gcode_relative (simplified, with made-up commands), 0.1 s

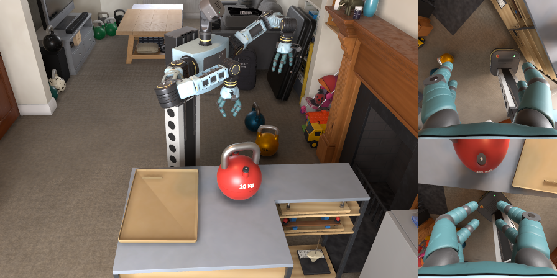R 341 -196 342, 1 0 -100, -69 -73 -1, 30, tips 18 -23 131, 19 23 131, -19 23 131, -19 -23 131. L 366 273 426, 0 0 -100, 0 -100 0, 112, tips 19 66 131, 19 -66 131, -19 -66 131, -19 66 131. Base. Camera 1112 -1416 1158, -49 67 -56, 80 60 2

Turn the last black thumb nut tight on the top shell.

T1 G91 G1 X-0.9 Y0.6 Z0.6 A0.0 B-0.1 C0.3 S30.4
